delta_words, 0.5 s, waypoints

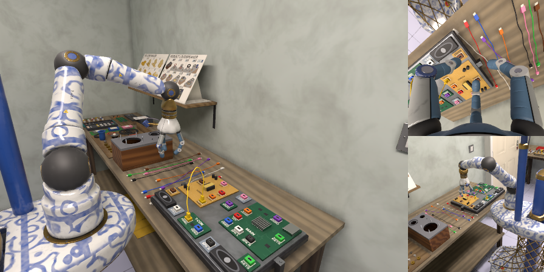R -141 378 891, -6 100 5, 45 -2 89, 53, tips 0 -39 147, 28 16 147, -27 16 147. Base. Camera 588, 1 33 95, 100 -2 0

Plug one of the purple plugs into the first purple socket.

R left 22 down 108 away 52 tipaway 1 cw 15 tipleft 2t500500500i500499500m500499500
